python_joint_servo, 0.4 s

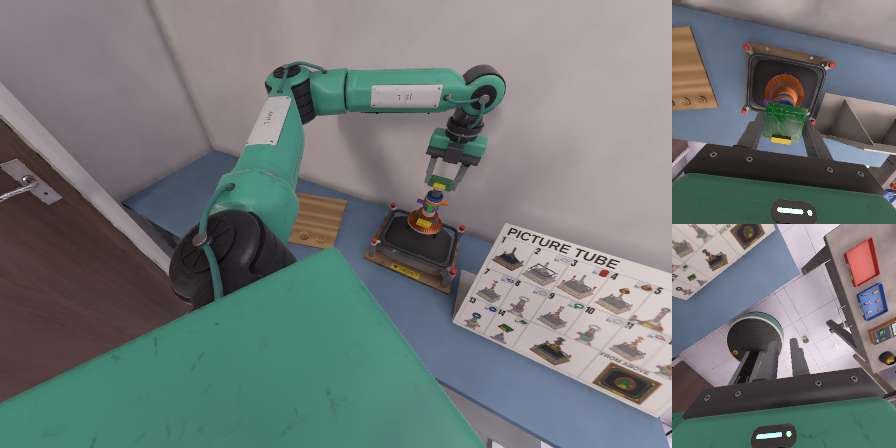R joints 121 63 -103 123 -71 95 -131, 454 -292 339, 1 0 -100, 17 -99 0, 18. L joints 107 58 -98 103 -80 94 76, 569 334 297, 0 0 -100, 51 -86 0, 55. Torso joints 633. Base. Head 59 47. Camera 96 68 644, 35 59 -73, 86 -52 0
right.servo_j([2.107, 1.100, -1.797, 2.146, -1.242, 1.653, -2.281])
right.gripper.move(0.018)
left.servo_j([1.861, 1.015, -1.704, 1.800, -1.399, 1.646, 1.318])
left.gripper.move(0.055)
torso.move(0.633)
base.move(0.000, 0.000, 0.000)
head.move(1.030, 0.819)

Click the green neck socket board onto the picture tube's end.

right.servo_j([2.106, 1.098, -1.797, 2.144, -1.243, 1.652, -2.282])
left.servo_j([1.844, 1.018, -1.708, 1.802, -1.413, 1.630, 1.316])
left.gripper.move(0.045)
head.move(1.027, 0.819)
